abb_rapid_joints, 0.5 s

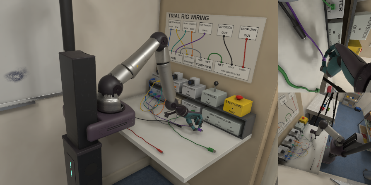R joints -1 58 -15 113 -157 40 131, 543 -194 31, 9 -69 -72, 99 13 0, 5, tips 18 33 107, 19 60 109, 7 45 63, -10 43 56, -22 42 51. Torso joints 723. Base. Camera -447 -806 683, 60 71 -36, 77 -64 4
MoveAbsJ [-1.0,57.6,-14.8,112.6,-156.6,40.3,130.9], vmax, fine, tool0;
g_MoveTo 5.0;
Set_thumb [17.7,32.6,106.6];
Set_index [19.0,59.8,108.5];
Set_middle [6.7,45.3,62.8];
Set_ring [-10.0,42.8,56.0];
Set_little [-22.1,41.9,51.1];
Set_torso [723.2];
Set_base [0.0,0.0,0.0];

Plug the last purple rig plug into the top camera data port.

MoveAbsJ [-5.9,37.9,-16.6,121.3,-159.5,31.1,124.5], vmax, fine, tool0;
g_MoveTo 0.0;
Set_thumb [19.0,43.6,101.4];
Set_index [20.4,48.1,102.0];
Set_middle [6.7,45.5,62.4];
Set_ring [-10.1,43.2,55.2];
Set_little [-21.9,42.7,50.2];
Set_base [0.1,0.0,0.0];
